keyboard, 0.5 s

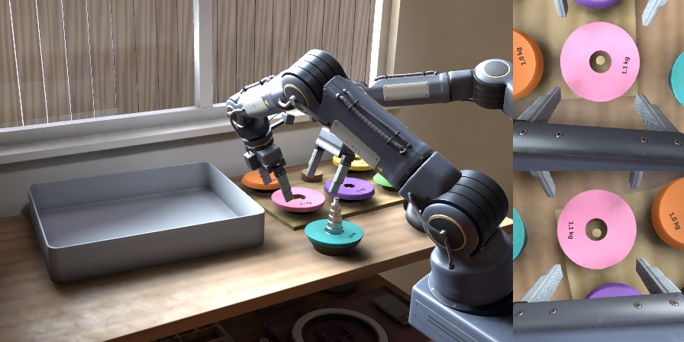R 172 548 1454, -34 93 -15, -41 0 91, 106. L 60 549 1404, 34 93 15, 41 0 -91, 106. Base. Camera 629, 1 34 94, 100 -2 0

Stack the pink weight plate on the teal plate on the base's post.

R> a5 f34 s1 x17 L> f34 w1 x17
